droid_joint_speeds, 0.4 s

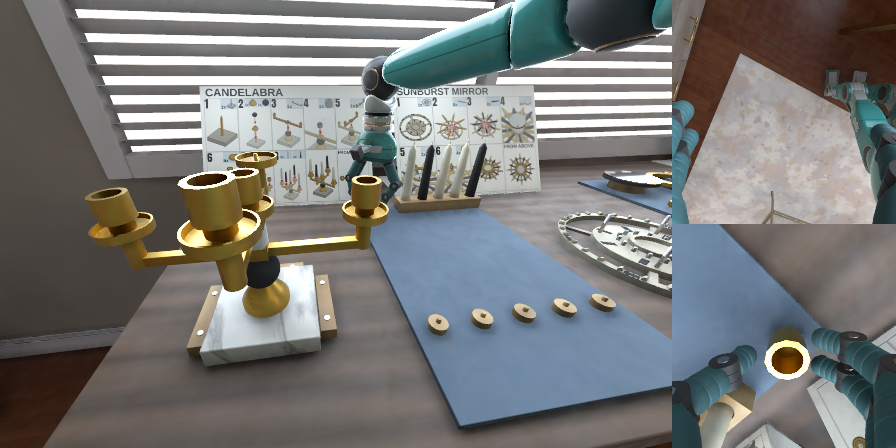R joints 73 60 -66 59 87 -76 -8, 571 -410 44, 0 0 -100, 93 37 0, 40, tips 0 -29 145, 12 28 146, -12 28 146. L joints 88 137 -54 120 -55 102 -77, 221 468 396, 0 0 -100, 0 -100 0, 126, tips 0 75 145, 12 -74 147, -12 -74 147. Torso joints 464. Base. Head -34 30. Camera 182 -51 276, 72 -48 -50, -56 -83 0

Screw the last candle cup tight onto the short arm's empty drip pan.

[0.00, -0.01, -0.01, -0.02, 0.01, 0.01, -0.01, 0.80, 0.000, 0.024, 0.000, 0.000, -0.025, 0.000, 0.000, -0.024, 0.000, 0.00, 0.00, 0.00, 0.00, 0.00, 0.00, 0.00, 0.00, 0.000, 0.000, 0.000, 0.000, 0.000, 0.000, 0.000, 0.000, 0.000, 0.000, 0.000, 0.000, 0.000, 0.00, 0.00]
